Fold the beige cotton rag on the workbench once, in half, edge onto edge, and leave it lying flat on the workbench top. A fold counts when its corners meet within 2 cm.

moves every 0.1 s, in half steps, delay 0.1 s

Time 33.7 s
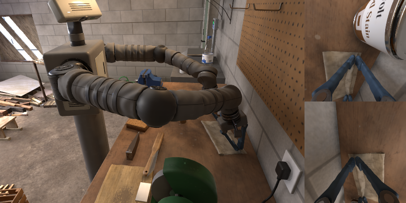C526 R582634408534594506406534497001e497552354 L581634462534594496594466502001e507559529

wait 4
R500500500500500500515 L500500500500500500514
hold
hold
hold
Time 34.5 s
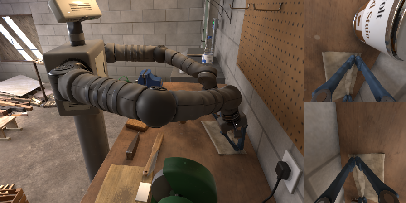C526 R582634408534594506406534497004e497552354 L581634462534594496594466502005e507560529

hold
hold
R501498502500500500514 L502498499500500500514
R505490502 L504490500
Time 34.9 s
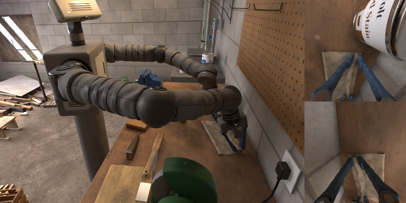C526 R582634408534594506406534497021e497552354 L581634462534594496594466502021e507560529

R509478500 L509478500e501496497
R509456500 L509458500
R502434499500500500511 L502436499500500500512
R487410500 L487410500
